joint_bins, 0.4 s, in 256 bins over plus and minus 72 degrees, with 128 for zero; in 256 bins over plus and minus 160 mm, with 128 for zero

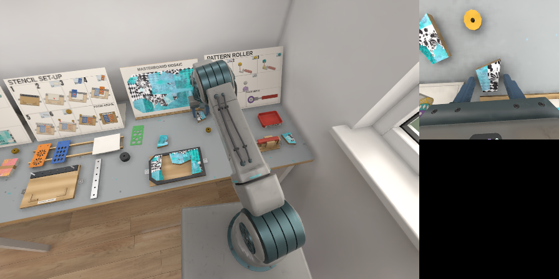R joints -15 64 -9 68 11 49 -5, 694 121 824, 0 1 -100, -15 99 1, 59. Torso joints 563. Base. Camera -4 143 1564, 58 -6 -82, -10 -99 0

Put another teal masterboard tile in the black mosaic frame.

128 128 128 128 128 127 127 96 128 128 128 128
